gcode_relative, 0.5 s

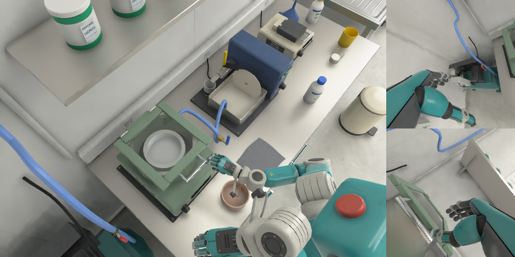R 267 -316 294, 61 -39 -69, 58 -37 72, 30, tips 10 11 82, 14 51 83, 3 51 83, -8 51 80, -19 53 72. L 299 -36 662, 0 0 -100, -100 0 0, 63, tips 10 8 81, 14 -69 82, 3 -70 83, -8 -70 80, -19 -69 68. Camera 347 14 1209, -3 -46 -89, -100 5 0

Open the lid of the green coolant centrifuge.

T1 G91 G1 X43.1 Y-0.3 Z-47.0 A-4.1 B-6.1 C-7.4 S25.6
T1 M100 (thumb) 0.0 1.0 0.2
T1 M100 (index) 0.0 -0.9 0.0
T1 M100 (middle) 0.0 -1.9 0.1
T1 M100 (ring) 0.0 -1.8 0.1
T2 G91 G1 X0.8 Y0.5 Z-0.2
